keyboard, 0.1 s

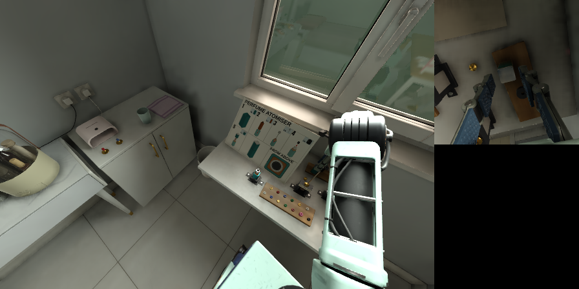R 531 711 437, 0 100 1, 64 0 77, 44. Base. Camera 798, 0 78 62, 100 0 0

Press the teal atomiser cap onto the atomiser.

> d1 f5
